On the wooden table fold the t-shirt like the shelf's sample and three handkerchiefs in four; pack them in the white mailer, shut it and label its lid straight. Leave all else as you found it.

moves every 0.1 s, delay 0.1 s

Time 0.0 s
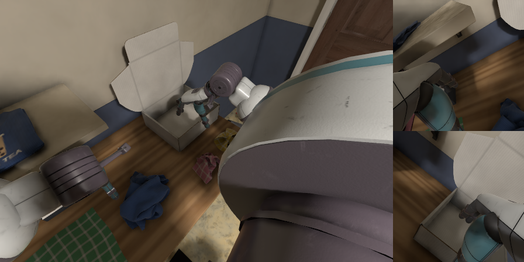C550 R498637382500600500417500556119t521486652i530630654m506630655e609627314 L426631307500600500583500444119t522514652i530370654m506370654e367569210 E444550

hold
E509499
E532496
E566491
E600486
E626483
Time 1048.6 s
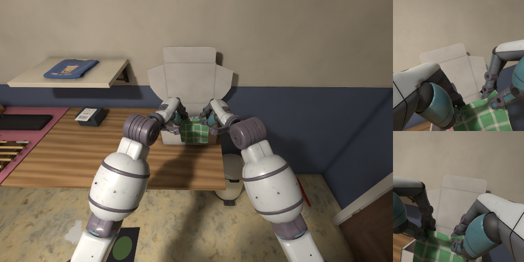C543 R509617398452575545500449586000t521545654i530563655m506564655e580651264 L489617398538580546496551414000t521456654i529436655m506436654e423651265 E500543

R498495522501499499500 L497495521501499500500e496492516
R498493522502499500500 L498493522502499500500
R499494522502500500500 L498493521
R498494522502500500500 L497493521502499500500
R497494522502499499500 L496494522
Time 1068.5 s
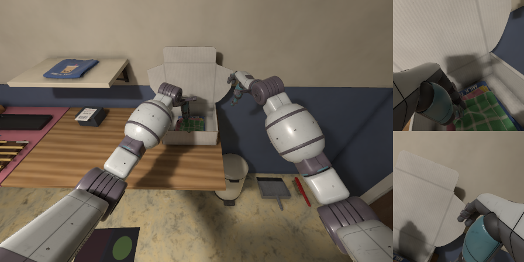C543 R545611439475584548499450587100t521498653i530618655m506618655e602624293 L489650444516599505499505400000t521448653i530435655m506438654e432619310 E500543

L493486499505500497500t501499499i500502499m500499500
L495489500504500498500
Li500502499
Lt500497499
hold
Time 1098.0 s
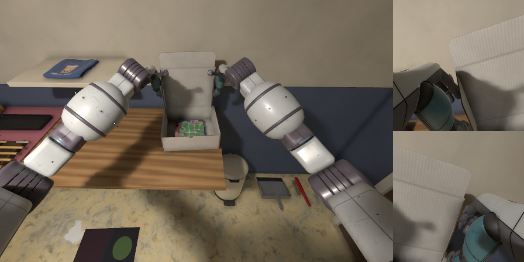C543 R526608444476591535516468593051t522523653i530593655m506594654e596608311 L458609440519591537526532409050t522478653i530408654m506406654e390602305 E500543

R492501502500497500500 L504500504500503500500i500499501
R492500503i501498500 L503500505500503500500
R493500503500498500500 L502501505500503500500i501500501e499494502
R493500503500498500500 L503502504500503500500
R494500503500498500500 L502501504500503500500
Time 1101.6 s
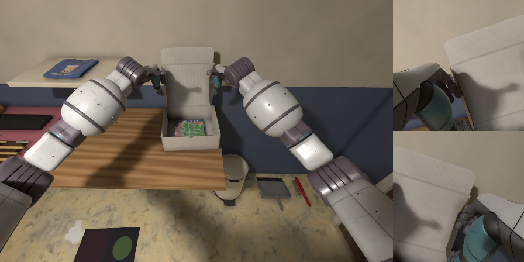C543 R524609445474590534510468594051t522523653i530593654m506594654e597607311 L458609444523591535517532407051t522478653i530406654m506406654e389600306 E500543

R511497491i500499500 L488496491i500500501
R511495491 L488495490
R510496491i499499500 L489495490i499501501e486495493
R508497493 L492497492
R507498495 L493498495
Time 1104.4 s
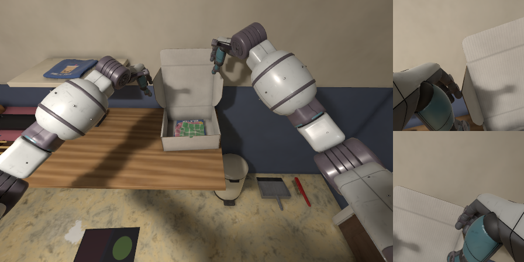C543 R520578446471588537501462592051t522523653i530594655m506594654e596593320 L446606439523591535517532407051t522478653i530407654m506406654e379598300 E500543

R479491511502498500500 L498500500
R479491512503498500500
R479492512503498500500e485491509
R480492512502498500500 L499500500
R479491512502498500500
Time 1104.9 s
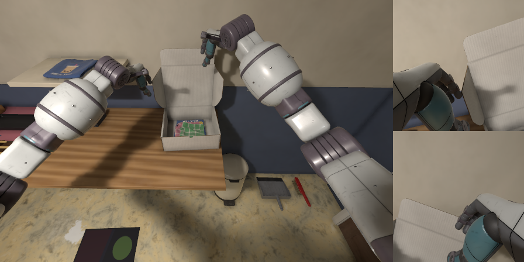C543 R510574452470587539498459591051t522523653i530594655m506594654e589590324 L445606439523591535517532407051t522478653i530407654m506406654e379598300 E500543

R479493512502498500500
R479492512502498500500
R480492512502498500500
R481493513502498500500
R484495517502499500500 L499500500
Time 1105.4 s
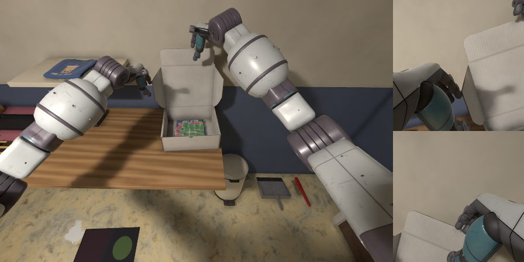C543 R498569459468586540494456590051t522523653i530594655m506594654e578584329 L445606439523591535517532407051t522478653i530407654m506406654e379598300 E500543

R488496521
R492500523
R493501523
R495507519
R497514511
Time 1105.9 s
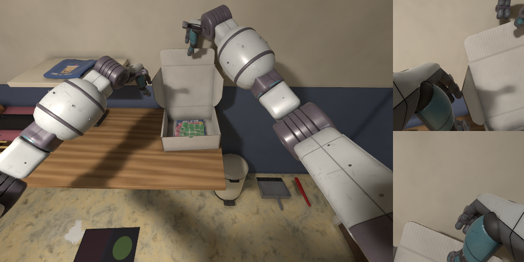C543 R493568469468586540493455589051t522523653i530594655m506594654e569578333 L445606439523591535517532407051t522478653i530407654m506406654e378598299 E500543

R499519505
R500518502e502507498
R500510501
R501504501
Li500499500
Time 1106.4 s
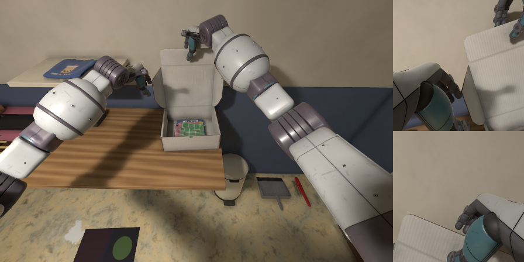C543 R492576472468585541493455589051t522523653i530594655m506594654e567579333 L445606439523591535517532407050t522478653i530407654m506406654e378598299 E500543

hold
hold
R500501499t500504500i500495500m500497500
R500501499500499500500t500505500i500493500m500495500
Rt500505500
R500501500t500505500i500493500m500495500
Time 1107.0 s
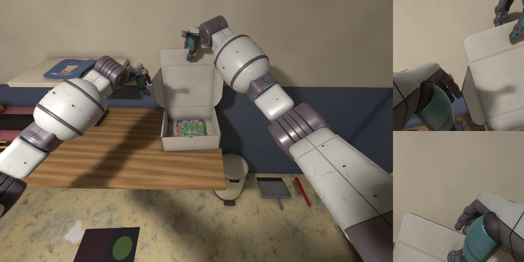C543 R492576472468585541493455589043t522526653i530589655m506590654e567579333 L445606439523591535517532407051t522478653i530406654m506406654e378598299 E500543

Rt500504500i500493500m500495500
Rt500504500i500493500m500495500
Rt500505500i500493500m500495500
Rt500505500i500493500m500495500
Rt500505500i500493500m500495500
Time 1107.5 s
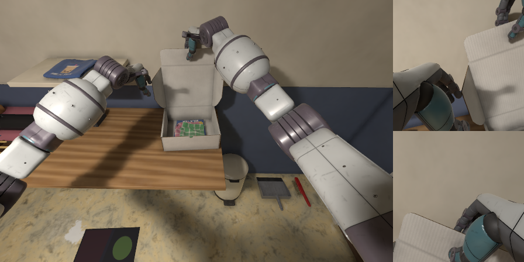C543 R492576472468585541493455589028t522532654i530579655m506583654e567579333 L445606439523591535517532407051t522478653i530406654m506406654e378598299 E500543

Rt499505500i500493499m500495500
Rt499505500i500493499m500495500
Rt500505500i500493500m500495500
Rt500506500i500495500m500495500
Rt500506500i500495500m500495500
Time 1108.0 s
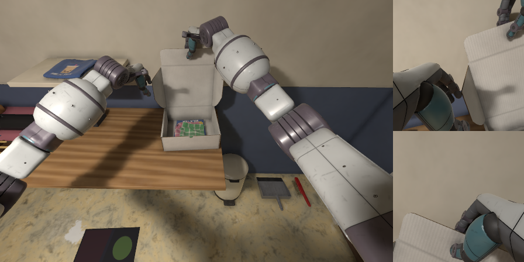C543 R492576472468585541493455589012t521539654i530568655m506575654e567579333 L445606439523591535517532407051t522478653i530406654m506406654e378598299 E500543

Rt500506500m500495500
Rt500501500i500499500m500495500
Rt500500499m500495500
Rm500495500
Rt500507499i500496499m500500499
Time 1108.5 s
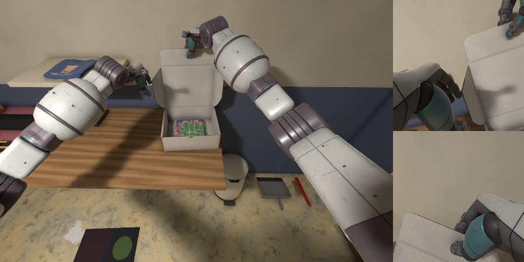C543 R492576472468585541493455589006t521541654i530567655m506568655e567579333 L445606439523591535517532407051t522478653i530406654m506406654e378598300 E500543

Rt501513497i500492497m500499498
Rt501518495i500489496m500499498
Rt501518494i499488495m500497499
R500500500
hold
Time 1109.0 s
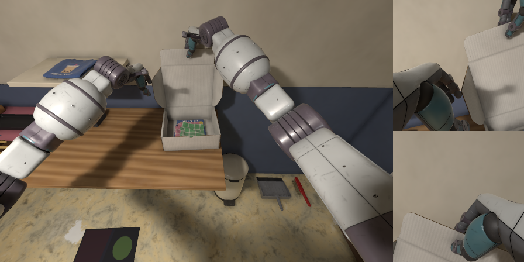C543 R492577472468586540493455589000t521545653i530565655m506565653e567579333 L445606439523591535517532407051t522478653i530406654m506406654e378598299 E500543

Rt502516495
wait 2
R501500498503500500500
R501500496504500501500
R501501494506500501500
R501501494508500501500
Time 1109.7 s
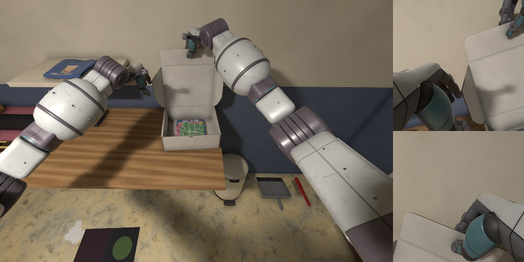C543 R492577471467584543493452588000t521545653i529566655m506565653e569581332 L445606439523591535517532407051t522478653i530406654m506406654e378598299 E500543

R501502493509500500500
R500502492509500500500
R500503492509500501500
R501503493509500501500
R501504493508500500500
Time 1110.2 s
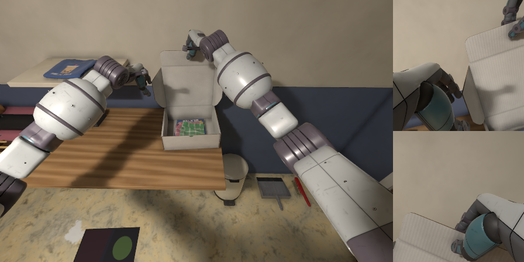C543 R493577467467575557494438578000t521545653i529566655m506565653e573593327 L445606439523591535517532407051t522478653i530406654m506406654e378598300 E500543

R501504493508500500500
R500505493509500501500
R500505494509500501500
R500506494508500501500
R500507494508499500500
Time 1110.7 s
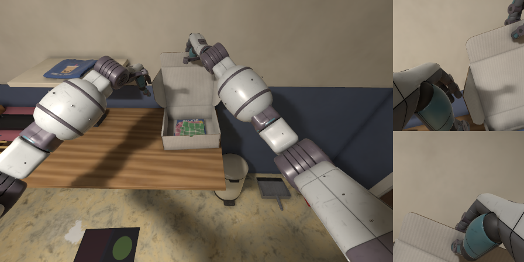C543 R493578464467567567495428569000t522545653i529567655m506565653e574602322 L445606439523591535517532407051t522478653i530406654m506406654e378598300 E500543

R500507494508499500500m500498499
R500508495508500500500e498519489
R499509496508500501500e495520488
R499510496508500501500e494520487
R499510496508500500500t501514496
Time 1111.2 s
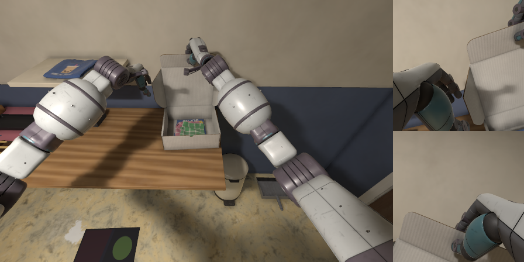C543 R493579461466557575496420559000t521546653i529567655m506565653e574611316 L445606439523591535517532407051t522478653i530406654m506406654e378598300 E500543

R499511496508500500500
R499511496508500500500
R499511497507500500500
R499510498506500500500i500486495m500497498
R499509499504500500500
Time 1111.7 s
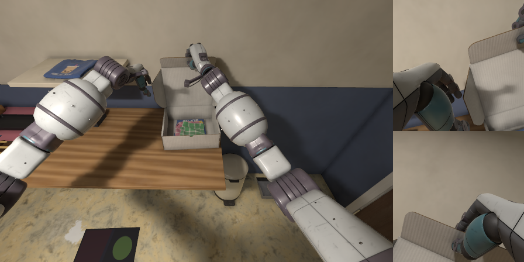C543 R494581458465547581496413549000t521547653i529567655m506566653e570620310 L445606439523591535517532407051t522478653i530406654m506406654e378598300 E500543

R499508501502500500500
R499506502
hold
hold
R498507502501500500500
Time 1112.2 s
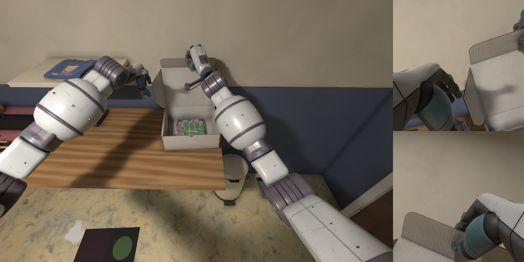C543 R494581457465545582496412547000t521547653i530567655m506566653e569622309 L445606439523591535517532407051t522478653i530406654m506406654e378598300 E500543

R498508501
R498510500502500500500
R499511500502500499500t501511497m501495498
R499513500503501499500
R498513500503501500500
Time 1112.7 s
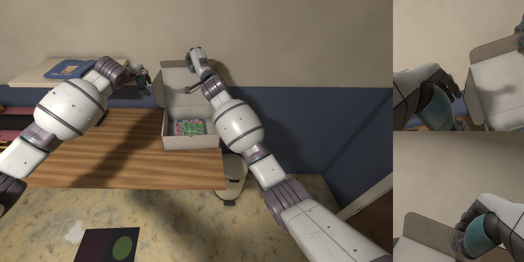C543 R494583456466541584496410543000t521548653i530567655m506566653e565625306 L445606439523591535517532407051t522478653i530406654m506406654e378598300 E500543

R498515499502500500500
R498513500502500500500
R498512500503500500500
R498513500504500500500
R498512500504500500500
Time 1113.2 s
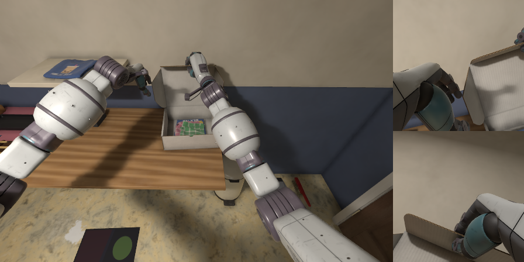C543 R494586455465536587496407537000t521547653i530565655m507566653e560630302 L445606439523591535517532407051t522478653i530406654m506406654e378598300 E500543

R498513500504500500500
R498512500504500500500
R498513500504500500500
R497513500504500500500
R497512500504500500500
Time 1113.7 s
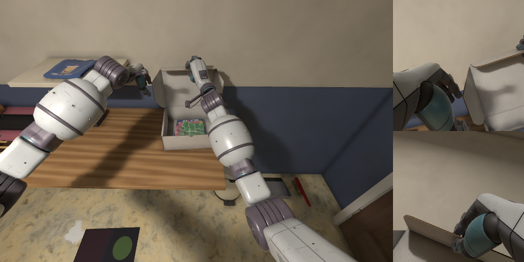C543 R494590454465528589497404529000t521547654i530565655m507566653e552635297 L445606439523591535517532407051t522478653i530406654m506406654e378598300 E500543

R498512501504500500500
R498513502504500500500
R497513502504500500500t502513495i499490496m500495497
R497512502503500501500
R497513503503500500500e489501497
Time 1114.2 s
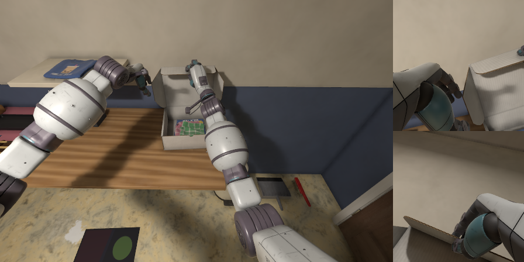C543 R493593454465520591497402520000t520546653i529564654m506566652e544636294 L445606439523591535517532407051t522478653i530406654m506406654e378598300 E500543

R497513503502501500500e492501499
R498513503501501500500
R498512503501500500500
hold
Rt504513496m500493497
